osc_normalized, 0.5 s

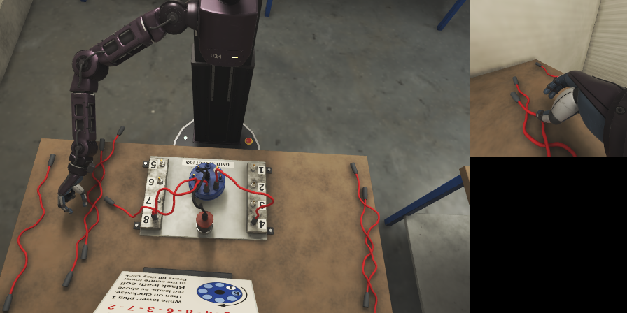R 568 -468 906, 61 29 -74, 51 -86 8, 33, tips 13 17 104, 20 62 105, 6 63 105, -8 34 56, -18 33 50. Base. Camera 925 -34 2069, -44 7 -90, -1 100 8

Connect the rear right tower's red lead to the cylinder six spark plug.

[-0.034, 0.137, 0.020, -0.394, 0.372, 0.103, 0.17, 0.000, 0.000, 0.000, 0.000, 0.000, 0.000, 0.000, 0.000, 0.000, 0.000, 0.000, 0.000, 0.000, 0.000, 0.000, 0.000, 0.000, 0.000]
